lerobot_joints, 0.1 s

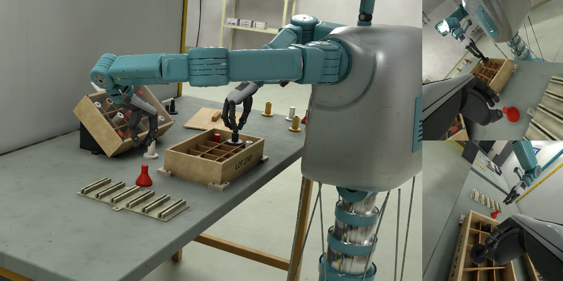R joints 101 -2 -103 104 64 -48 48, 345 168 144, 0 0 -100, 34 94 0, 6, tips 16 35 124, 24 56 125, 6 57 125. L joints 96 68 -102 61 131 -91 -110, 439 470 133, 0 0 -100, 17 99 0, 15, tips 15 -31 125, 23 -62 125, 7 -62 125. Torso joints 310. Base. Camera -604 1565 628, 57 -76 -30, -78 -61 8
{"right_j1.pos": 101.5, "right_j2.pos": -1.6, "right_j3.pos": -103.1, "right_j4.pos": 103.8, "right_j5.pos": 63.6, "right_j6.pos": -47.7, "right_j7.pos": 48.2, "right_grip.pos": 6, "right_thumb_x.pos": 15.7, "right_thumb_y.pos": 35.4, "right_thumb_z.pos": 123.9, "right_index_x.pos": 23.5, "right_index_y.pos": 55.9, "right_index_z.pos": 125.5, "right_middle_x.pos": 6.1, "right_middle_y.pos": 57.3, "right_middle_z.pos": 125.0, "left_j1.pos": 96.4, "left_j2.pos": 67.8, "left_j3.pos": -102.3, "left_j4.pos": 61.5, "left_j5.pos": 131.4, "left_j6.pos": -90.6, "left_j7.pos": -110.3, "left_grip.pos": 16, "left_thumb_x.pos": 14.6, "left_thumb_y.pos": -31.1, "left_thumb_z.pos": 124.6, "left_index_x.pos": 23.4, "left_index_y.pos": -61.7, "left_index_z.pos": 125.4, "left_middle_x.pos": 6.6, "left_middle_y.pos": -61.6, "left_middle_z.pos": 125.1, "t1.pos": 309.7, "forward.pos": 0.0, "left.pos": 0.0, "turn_left.pos": 0.0}

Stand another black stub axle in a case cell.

{"right_j1.pos": 98.9, "right_j2.pos": -0.5, "right_j3.pos": -104.1, "right_j4.pos": 104.5, "right_j5.pos": 59.4, "right_j6.pos": -46.0, "right_j7.pos": 49.8, "right_grip.pos": 0, "right_thumb_x.pos": 16.1, "right_thumb_y.pos": 49.4, "right_thumb_z.pos": 119.0, "right_index_x.pos": 22.1, "right_index_y.pos": 49.3, "right_index_z.pos": 123.0, "right_middle_x.pos": 5.8, "right_middle_y.pos": 50.1, "right_middle_z.pos": 121.5, "left_j1.pos": 96.4, "left_j2.pos": 67.8, "left_j3.pos": -102.4, "left_j4.pos": 61.5, "left_j5.pos": 131.3, "left_j6.pos": -90.6, "left_j7.pos": -110.2, "left_grip.pos": 16, "left_thumb_x.pos": 14.6, "left_thumb_y.pos": -31.2, "left_thumb_z.pos": 124.6, "left_index_x.pos": 23.5, "left_index_y.pos": -61.7, "left_index_z.pos": 124.7, "left_middle_x.pos": 6.5, "left_middle_y.pos": -61.7, "left_middle_z.pos": 125.1, "t1.pos": 309.7, "forward.pos": 0.0, "left.pos": 0.1, "turn_left.pos": 0.0}
